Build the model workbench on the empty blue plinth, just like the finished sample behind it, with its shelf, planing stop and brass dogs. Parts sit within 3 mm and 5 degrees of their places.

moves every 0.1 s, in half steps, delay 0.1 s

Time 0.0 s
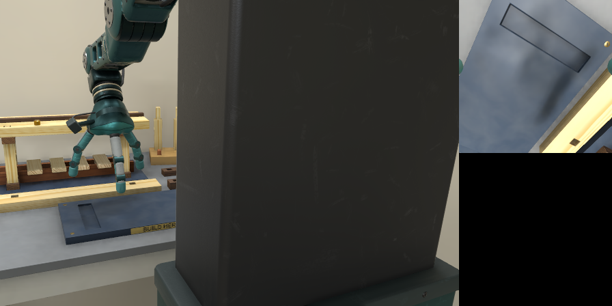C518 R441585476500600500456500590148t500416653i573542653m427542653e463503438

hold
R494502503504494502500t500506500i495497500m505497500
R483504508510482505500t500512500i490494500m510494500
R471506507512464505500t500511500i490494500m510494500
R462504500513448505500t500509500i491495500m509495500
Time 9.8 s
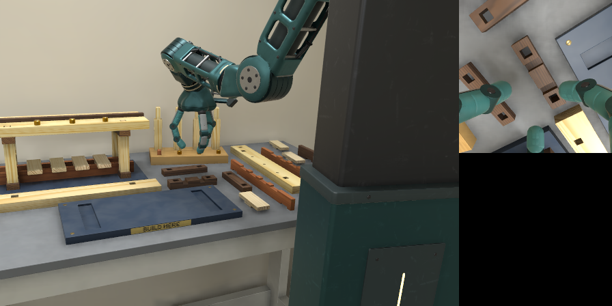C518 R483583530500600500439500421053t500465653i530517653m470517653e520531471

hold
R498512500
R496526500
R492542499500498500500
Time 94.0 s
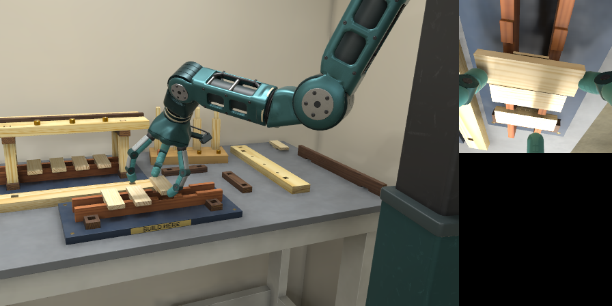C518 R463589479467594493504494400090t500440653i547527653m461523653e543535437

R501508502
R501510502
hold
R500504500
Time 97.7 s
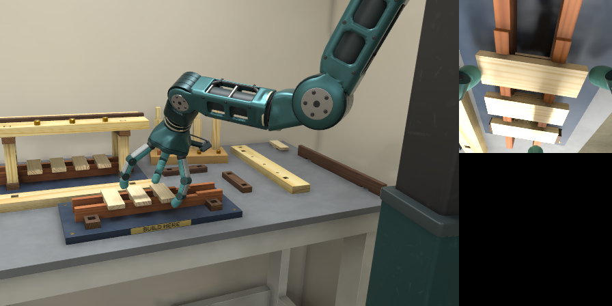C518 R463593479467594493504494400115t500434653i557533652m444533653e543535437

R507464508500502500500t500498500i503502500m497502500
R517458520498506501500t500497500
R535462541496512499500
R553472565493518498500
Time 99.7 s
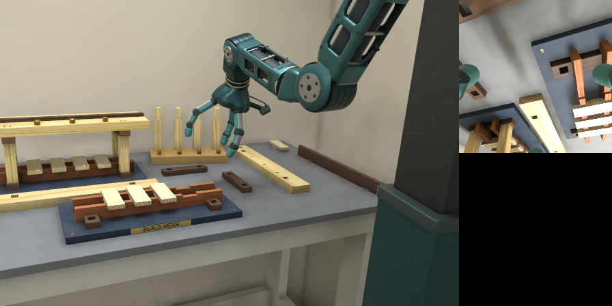C518 R495577523466594494464481409120t500432653i560534652m441534653e546532460

B553499482
B560499482
R500502506500500500500 B562499484
B560499484
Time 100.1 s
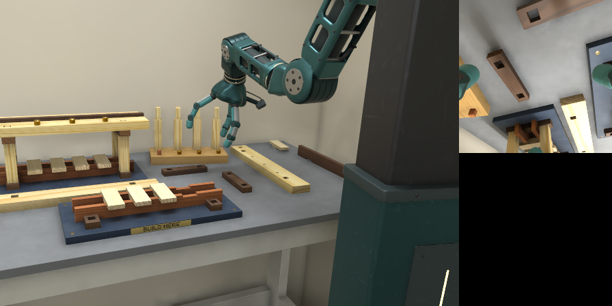C518 R494578551466594495460480411120t500432653i560534652m441534653e543532484

B554499485
B544499488
B531499492
B516499496
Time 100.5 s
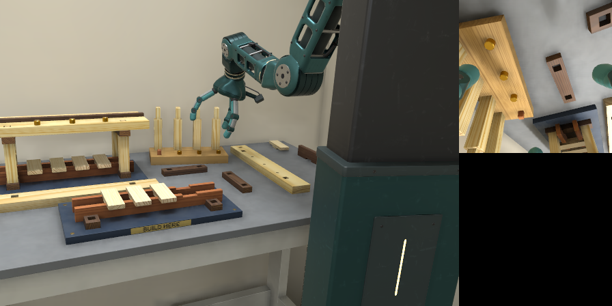C518 R495578573466594496457480412120t500432653i560534652m441534653e541532504

hold
hold
hold
hold
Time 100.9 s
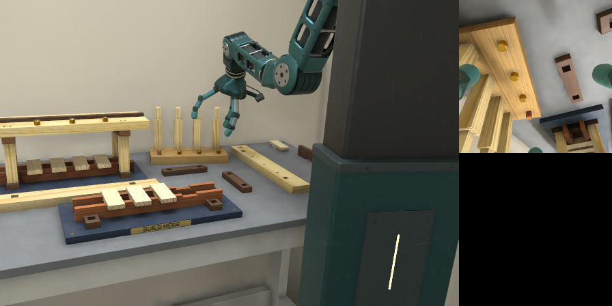C518 R495577572466594497456481412120t500432653i560534652m441534653e541532505

hold
hold
hold
hold
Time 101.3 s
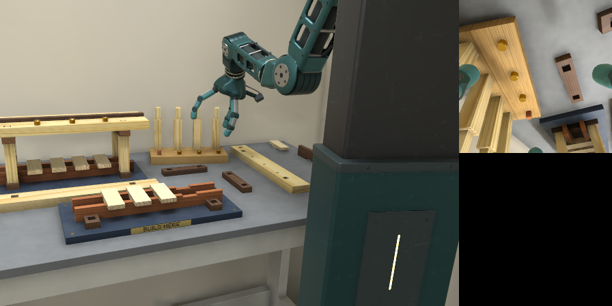C518 R495578574466594496456480412120t500432653i560534652m441534653e541532505

B500500500
E488500
E461500
E428500
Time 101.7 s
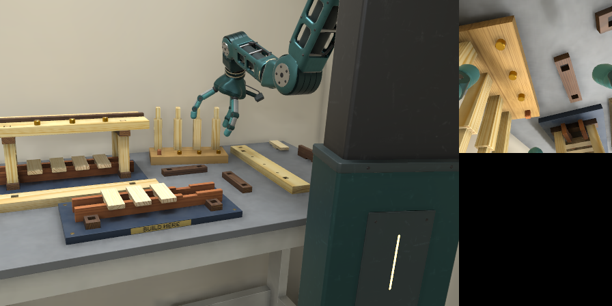C518 R495577573466594496456481412120t500432653i560534652m441534653e541532505

E402500
E394500
E408500
E439500
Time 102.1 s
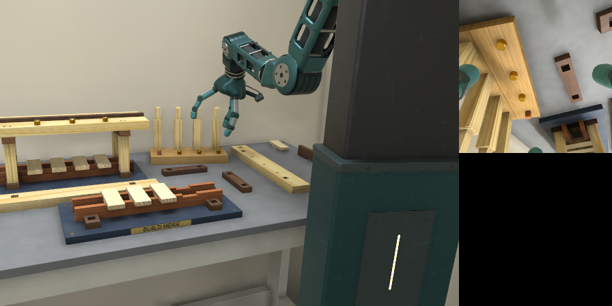C518 R495577573466594496456481412120t500432653i560534652m441534653e541532505

hold
hold
hold
hold
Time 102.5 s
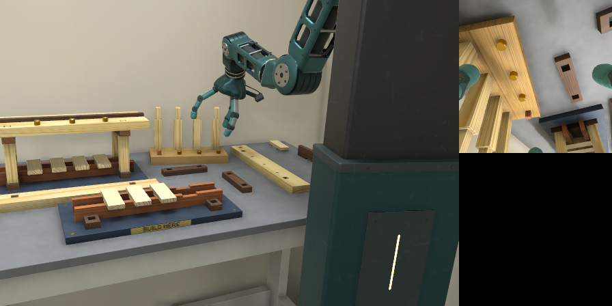C518 R495577573466594496456481412120t500432653i560534652m441534653e541532505

hold
hold
R511492512500498500500
R525480527501496498500
R542464549501494498500
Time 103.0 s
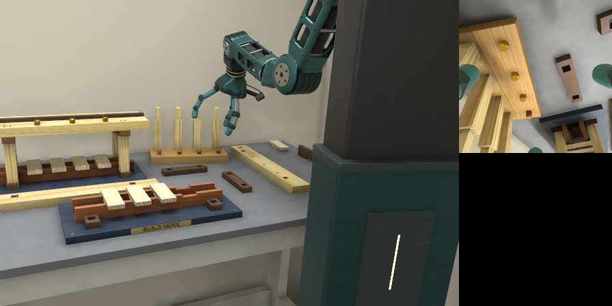C518 R498575577467594496458481411120t500432653i560534652m441534653e542531506

R556454563502490497500
R567444576502488497500
R572440582502488497500
R576436587502488497500
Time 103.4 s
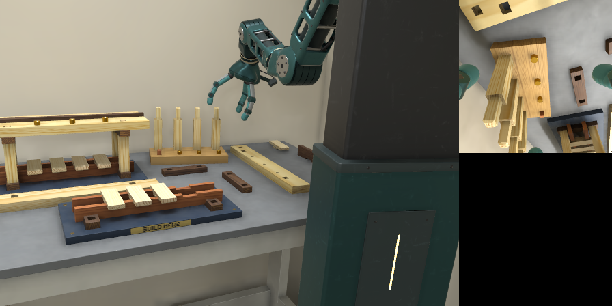C518 R510565590468595495464483408120t500432653i560534652m441534653e544526518

R576436587501488496500
R574436586502488497500
R574436586502488497500
R575438584503488495500
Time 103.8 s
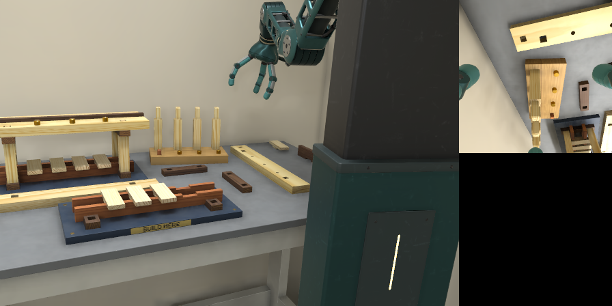C518 R526552608471596493472484405120t500432653i560534652m441534653e550514534

R575438584503488495500
R570442578502488497500
R560448568502490497500
R543462550502492497500
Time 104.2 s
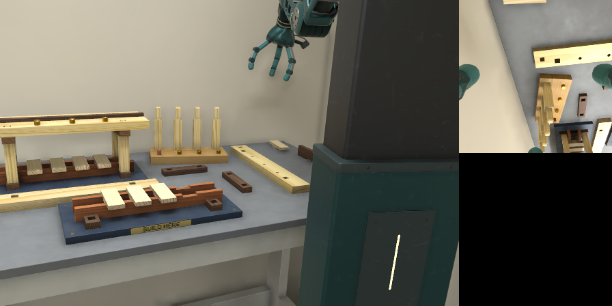C518 R541540624475596491480486403120t500432653i560534652m441534653e556495548

R529476532
R513488516
hold
hold
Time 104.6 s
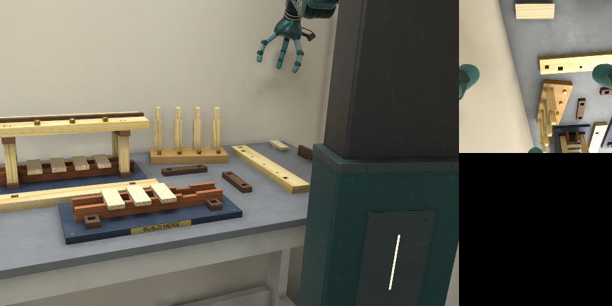C518 R545536629476597491482487403120t500432653i560534652m441534653e558488551

hold
hold
hold
R500506500
R500514500e501516498
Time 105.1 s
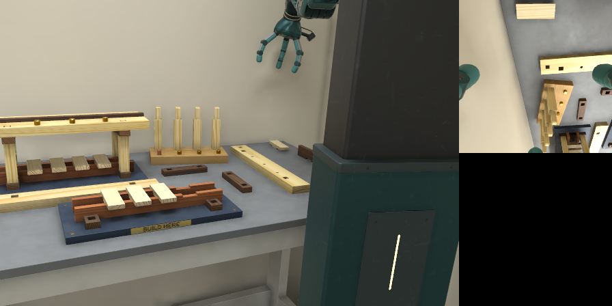C518 R545536629476597492482487403120t500432653i560534652m441534653e558488551

R501524498e501530498
R501534498e501538498
R500542500e501540498
R499552502e501544498
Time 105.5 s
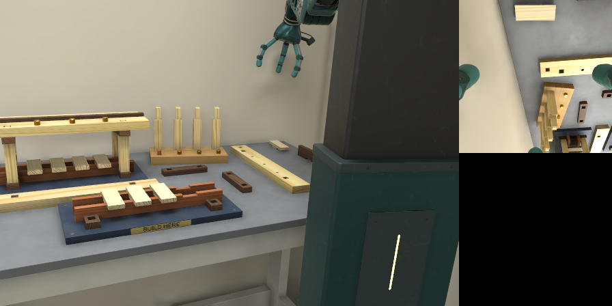C518 R545542629476597492482487403120t500432653i560534652m441534653e558495551

R500556500e501548498
R500548500e500546500
R500546500e500546500
R500542500e500546500
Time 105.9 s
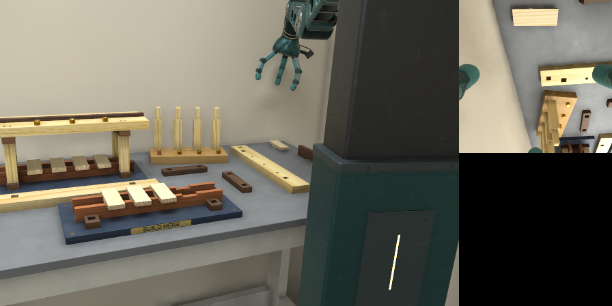C518 R545554629476597492482487403120t500432653i560534652m441534653e558505551

R500544500e500546500
R500544500e500546500
R500546500e500546500
R500546500e500546500
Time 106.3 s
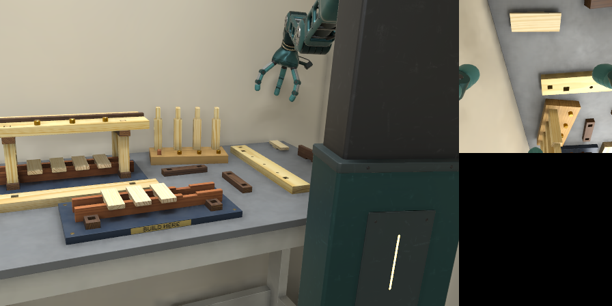C518 R545563629476597492482487403120t500432653i560534652m441534653e558515551

R500546500e500546500
R500546500e500546500
R500546500e500546500
R500546500e500546500
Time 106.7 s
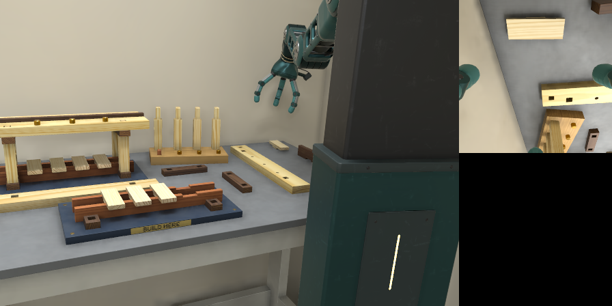C518 R545572629476597492482487403120t500432653i560534652m441534653e558524551

R500544500e500546500
R500544500e500546500
R500544500e500546500
R500546500e501546498
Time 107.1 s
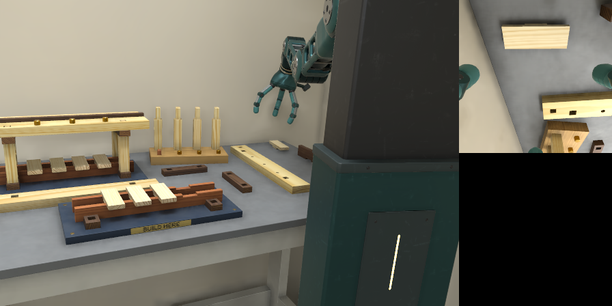C518 R545582629476597492482487403120t500432653i560534652m441534653e558534551

R500544500e500546500
R498546499e500546500
R500542500e500544500
R500536500e500542500
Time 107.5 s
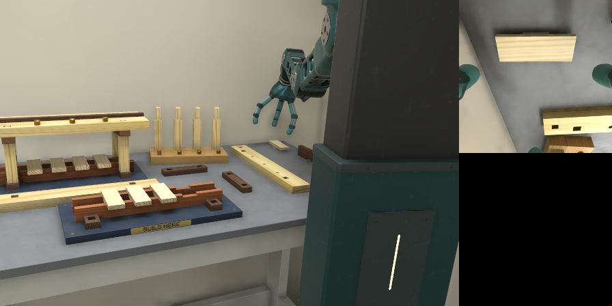C518 R545591629476597492482487403120t500432653i560534652m441534653e558543551

R500526500e502536501
R500516500e500524500
hold
R500502500
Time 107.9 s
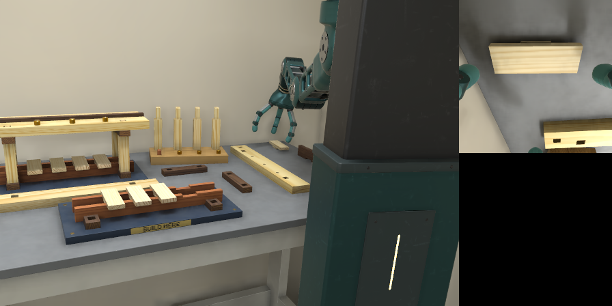C518 R545596629476597492482487403120t500432653i560534652m441534653e558549551

hold
hold
R500504500
R500518500
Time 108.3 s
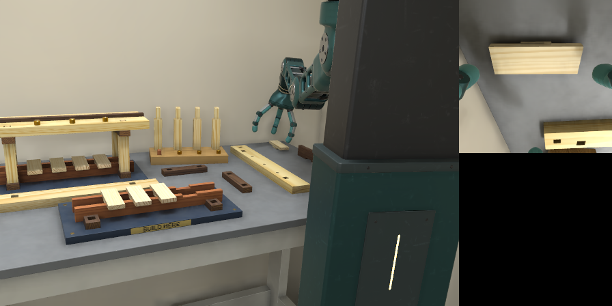C518 R545596629476597492482487403120t500432653i560534652m441534653e558549551

R500534497502498501500
R500542497
R500536500500500500500t500505500i497498500m502499500
R500522500t500510500i493496500m507496500
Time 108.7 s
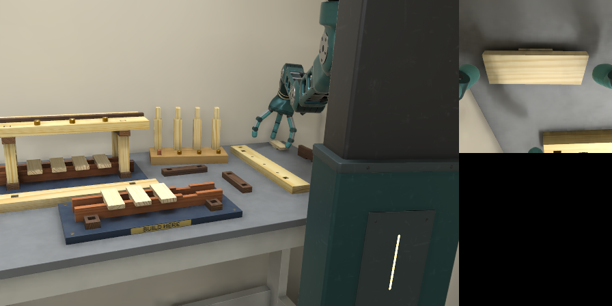C518 R545603629475597492483487402120t500432653i560534652m441534653e558551550

Rt500513500i489494500m510494500
Rt500509500i489494500m510494500
Rt500495500i500500501m510494500
Rt500496500i497498501m501500500
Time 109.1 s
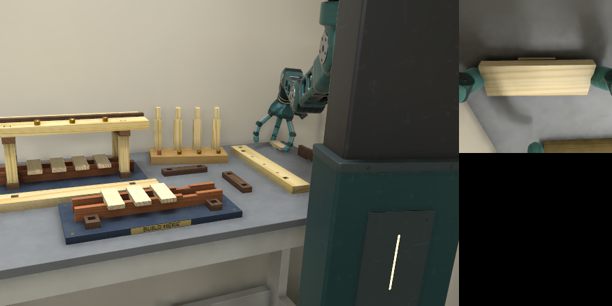C518 R545605629475597492482487402105t500439653i555532652m451528653e558551550

Rt500502500i493496501m503498500
Rt500508500i487493500m506496500
Rt500509501i487493500m508495500
Rt500513500i484491499m510494499
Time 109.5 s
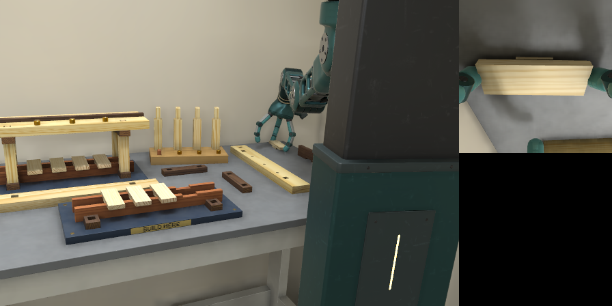C518 R545605629475597492482487402100t500436653i553530653m456525653e558551550

Rt500514500m508495499
hold
Rt500513500
hold
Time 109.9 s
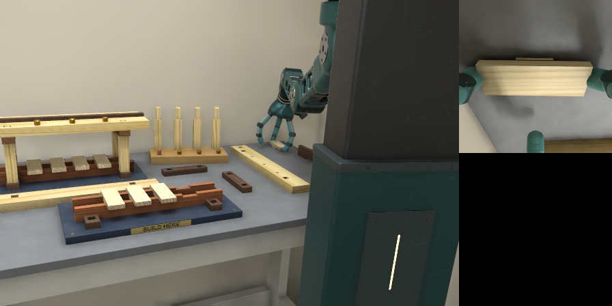C518 R545605629475597492482487402092t500437653i553530653m465520652e558551550

R500496500e500494500
R500486500e500486500
R500476500e500474500
R500466500e500466500
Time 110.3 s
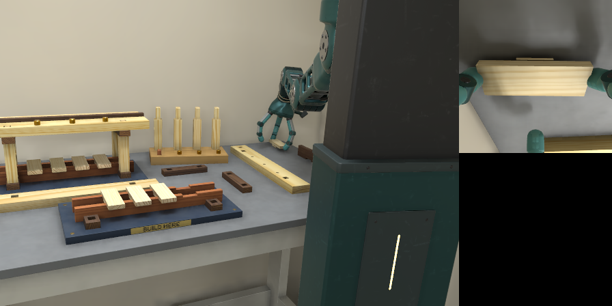C518 R545602629475597492482487402092t500437653i553530653m466520652e558548550

R500458500e500460500
R500450500e500458500
R500450500e500458500
R500456500e500460500
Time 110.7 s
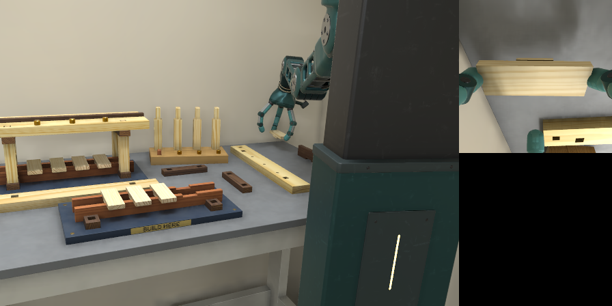C518 R545592629475597492482487402092t500437653i553530653m466520652e558539550

R501460498e500462500
R500462500e500460500
R500460500e500460500
R498460499e500460500
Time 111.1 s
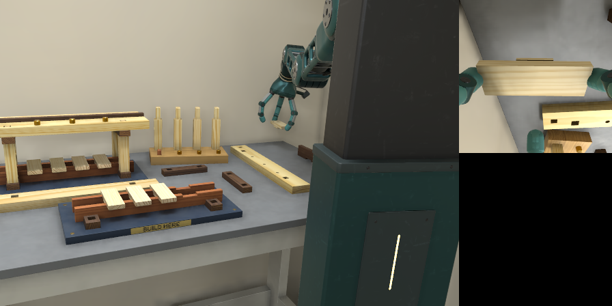C518 R545584629475597492482487402092t500437653i553530653m466520652e558531550

R498460499e501460498
R500458500e500458500
R500458500e500460500
R500462500e500462500
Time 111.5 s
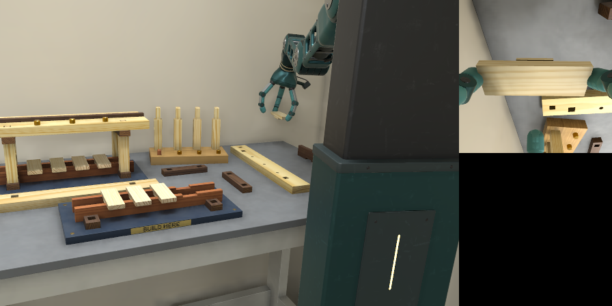C518 R545575629475597492482487402092t500437653i553530653m466520652e558523550

R501464498e501462498
R500460500e501458498
R500456500e500456500
R500454500e500456500
